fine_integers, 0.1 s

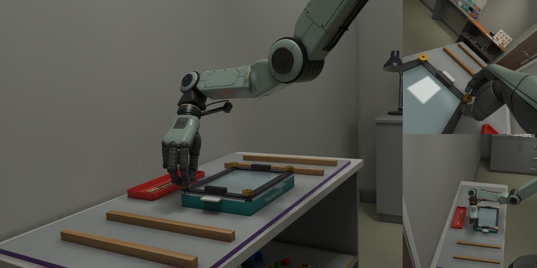R 578 -225 87, 1 1 -100, 21 98 1, 31, tips 19 31 149, 30 81 149, 8 81 149, -13 48 80. Base. Camera 274 880 370, 23 -96 -15, -97 -22 -6
57817,-22496,8714,3244,31154,117,3110,1931,3071,14860,3040,8064,14949,823,8117,14943,-1321,4814,7953,0,0,0

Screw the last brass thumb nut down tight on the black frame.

58039,-22249,8242,-118,31413,-14,3113,1906,3092,14777,3040,8016,14951,824,8108,14945,-1322,4862,7929,7,3,-3
